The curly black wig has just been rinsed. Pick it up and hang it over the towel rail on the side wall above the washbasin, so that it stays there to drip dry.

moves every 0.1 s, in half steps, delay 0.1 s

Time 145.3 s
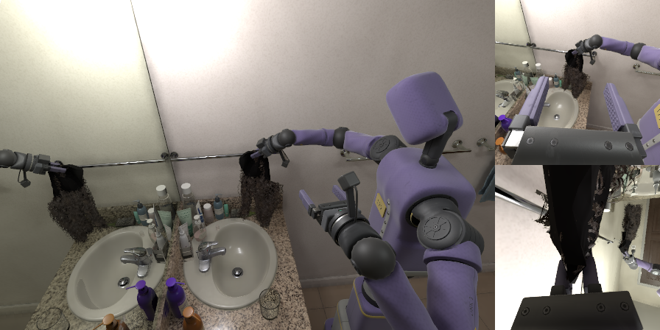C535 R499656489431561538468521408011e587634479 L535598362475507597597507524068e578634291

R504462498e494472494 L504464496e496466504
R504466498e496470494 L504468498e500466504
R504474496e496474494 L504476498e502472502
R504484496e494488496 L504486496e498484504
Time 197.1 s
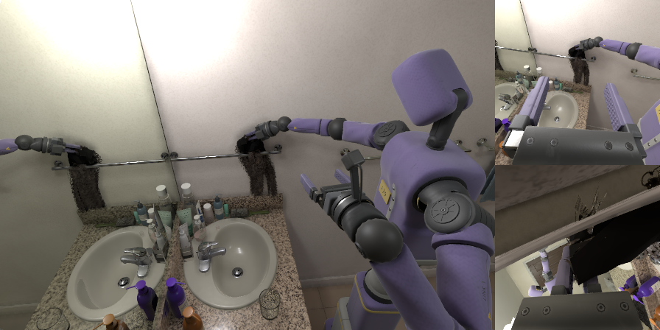C535 R494652520418547533540588474010e583624477 L535589362475507597597507524068e579624291

hold
hold
hold
hold
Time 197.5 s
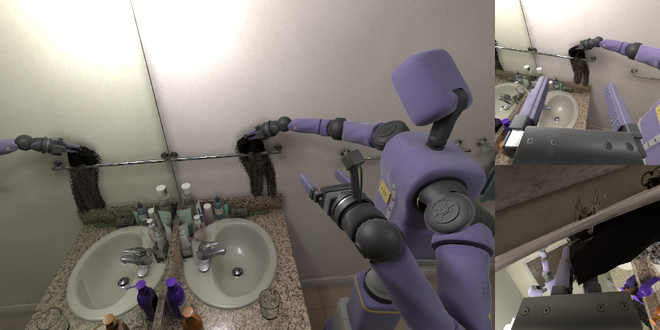C535 R494652520418547533540588474010e583624477 L535589362475507597597507524068e579624291

hold
hold
hold
hold
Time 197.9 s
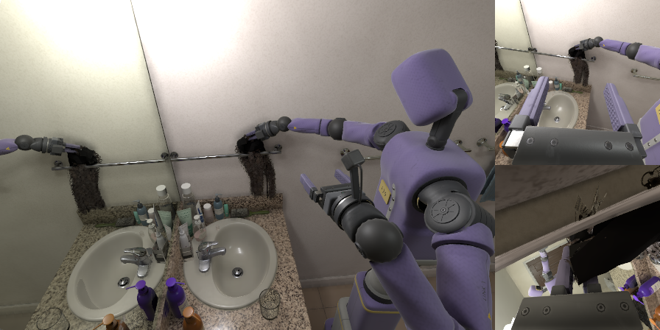C535 R494652520418547533540588474010e583624477 L535589362475507597597507524068e579624291

hold
hold
hold
hold
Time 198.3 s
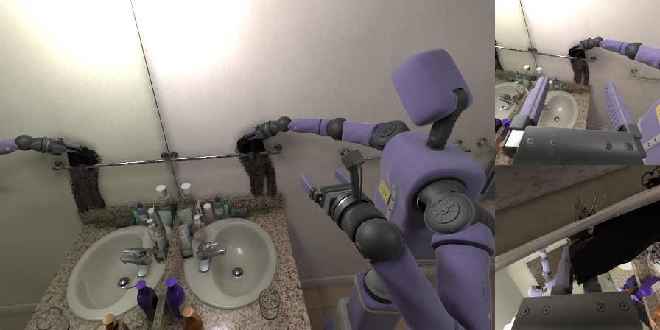C535 R494652520418547533540588474010e583624477 L535589362475507597597507524068e579624291

hold
hold
hold
hold
hold
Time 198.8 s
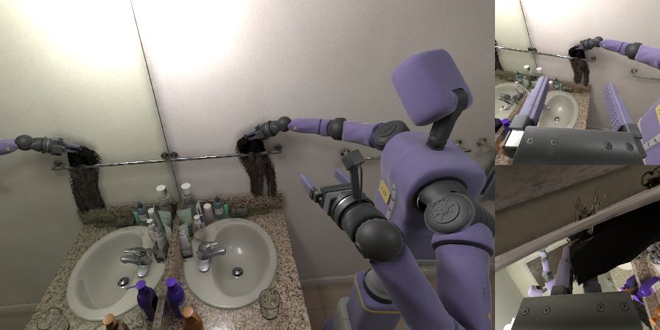C535 R494652520418547533540588474010e583624477 L535589362475507597597507524068e579624291

hold
hold
hold
hold
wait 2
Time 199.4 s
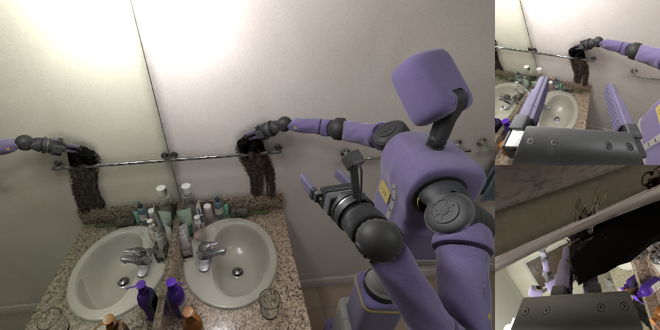C535 R494652520418547533540588474010e583624477 L535589362475507597597507524068e579624291

hold
hold
hold
hold
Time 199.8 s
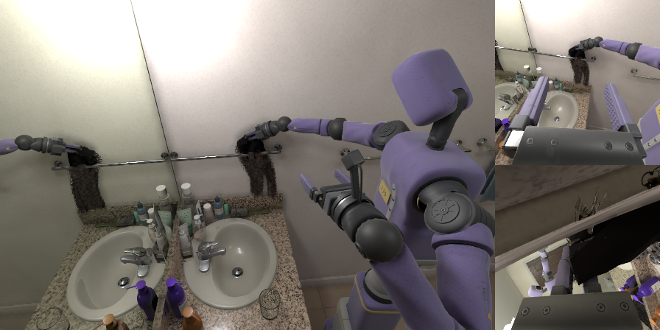C535 R494652520418547533540588474010e583624477 L535589362475507597597507524068e579624291

hold
R504496496 L504502496
Re494506498 L504506496e496508502
Re498510500 L504514496e496514502
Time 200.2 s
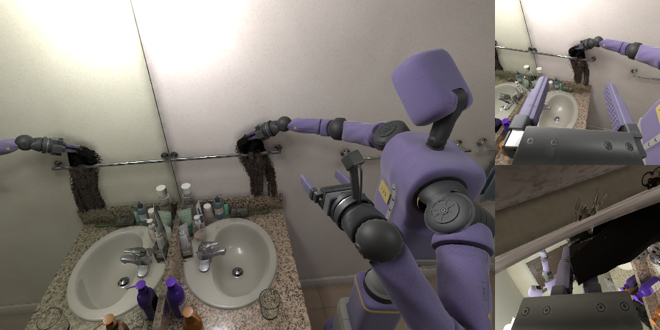C535 R494652520418547533540588474010e583624477 L535589362475507597597507524068e579624291

R506496496e498514502 L504520496e496520502
Re498516502 L504524496e496526502
Re498520502 L506530496e496532502
R504494496e498524502 L504534496e496536502
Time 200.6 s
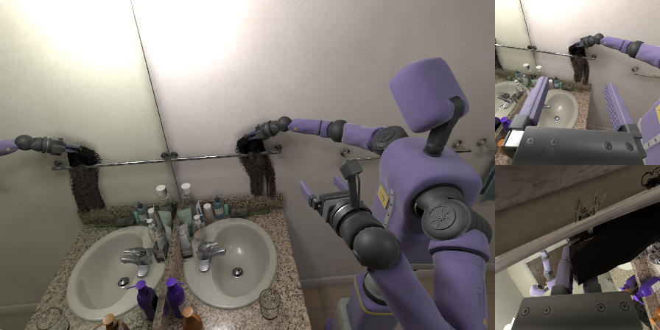C535 R494652520418547533540588474010e583626478 L535594362475507597597507524068e579629291

Re496526502 L504536496e494538502
Re496526502 L504538496e494542502
Re494528500 L504540496e496542502
Re494528500 L504540496e496542502
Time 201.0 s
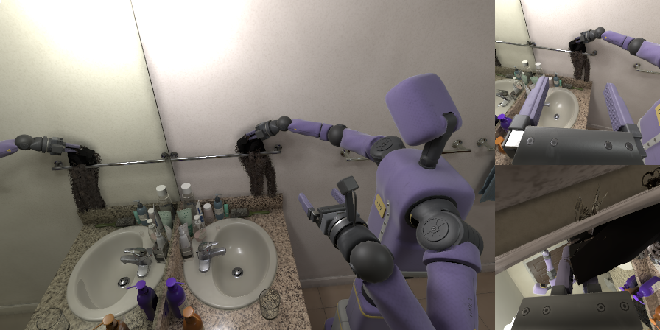C535 R494652520418547533540588474010e584632479 L535603362475507597597507524068e579637291

Re492528498 L504540496e496540502
Re492526498 L504536498e496538502
R504498496e490524498 L504532498e496534502
Re490522496 L506528496e496530502
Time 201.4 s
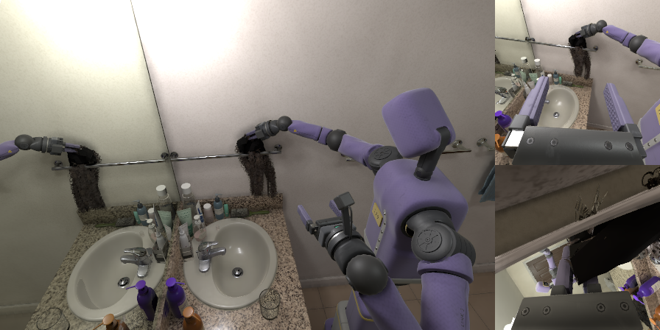C535 R494652520418547533540588474010e584638480 L535611362475507597597507524068e579646291

R504498496e490518496 L506522496e496524502
Re492512496 L504518496e496518502
R504500496 L504512496e494512504
R504500496 Le496506502
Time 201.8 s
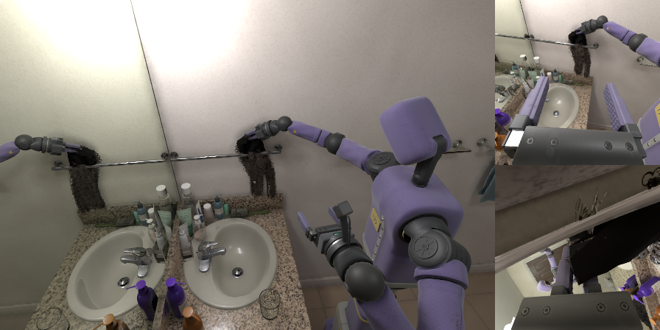C535 R494652520418547533540588474010e583641480 L535616362475507597597507524068e579651291

hold
hold
hold
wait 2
R505502484504498498500
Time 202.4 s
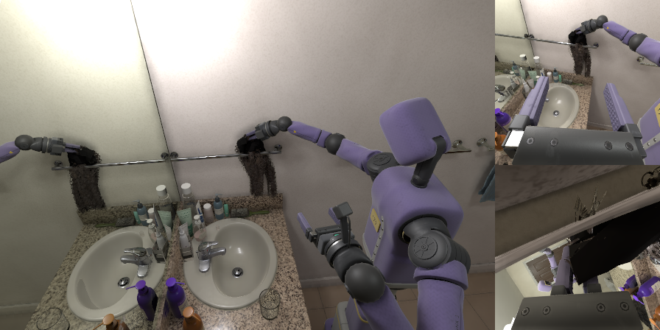C535 R494652520418547533540588474010e583642480 L535616362475507597597507524068e579652291

R507506470508496496500
R508512456514494491500
R507516446515490489500
R507524444517490489500
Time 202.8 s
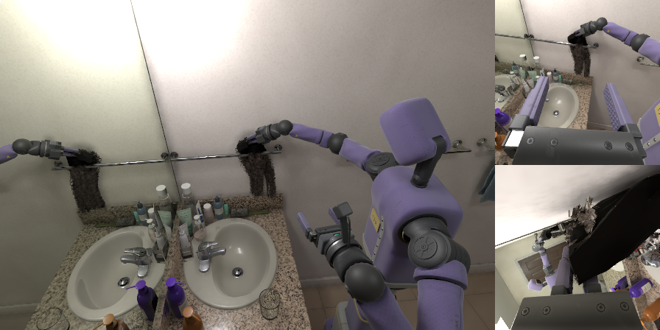C535 R495655513419548534545588483010e586642481 L535616362475507597597507524068e579652291

R505528446517490489500
R506534452517488487500
R506540456517488487500
R506544460517488489500
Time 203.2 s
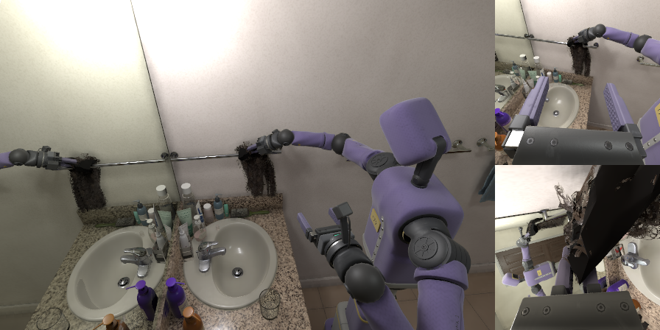C535 R495662503421551534553585498010e589643482 L535616362475507597597507524068e579652291

R506548466515488489500
R505552474515490489500
R503554482518490491500
R503556488518488491500
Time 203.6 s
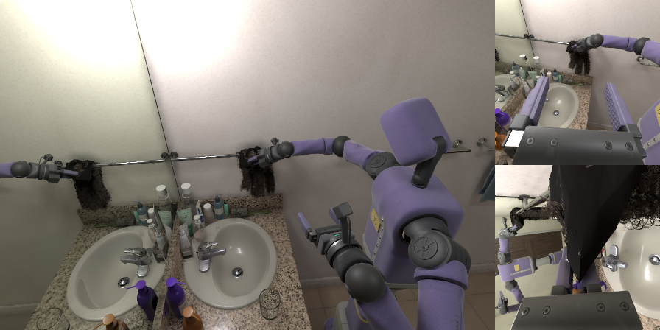C535 R496673497422552534559580513010e589646481 L535616362475507597597507524068e579652291

R504556496518488491500
R504554504518490491500
R504554510518490493500
R503552518518488493500
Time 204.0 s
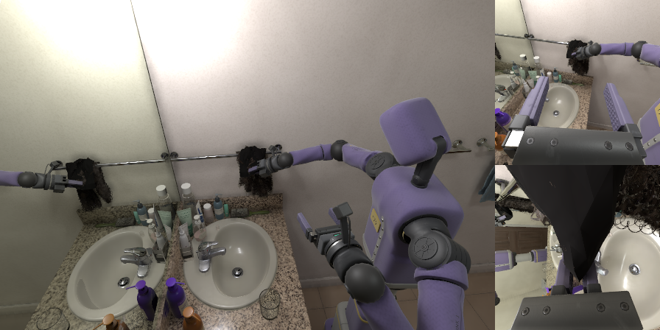C535 R496686497422553535562573528010e588650480 L535616362475507597597507524068e579652291

R501550524518490491500
R501544530518490493500
R502540532518490493500
R501532528514492493500
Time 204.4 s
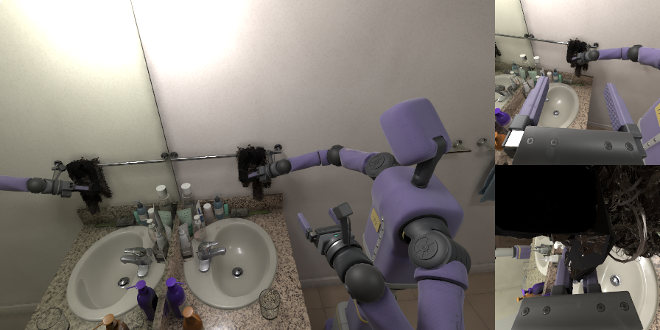C535 R495697503422552535563565543010e586654478 L535616362475507597597507524068e579652291

R503522520510494496500
R504508510
hold
hold
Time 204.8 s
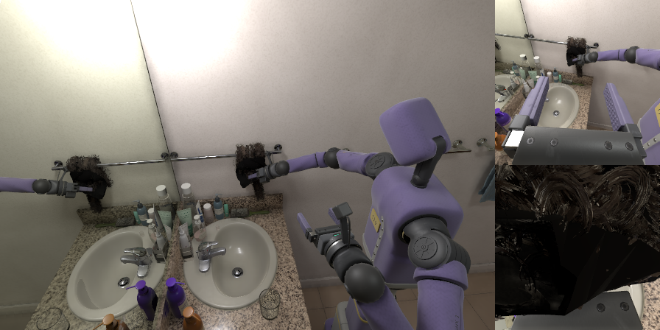C535 R495702507422553535563561549010e583656476 L535616362475507597597507524068e579652291

R504498496
R504498496502500500500
hold
hold
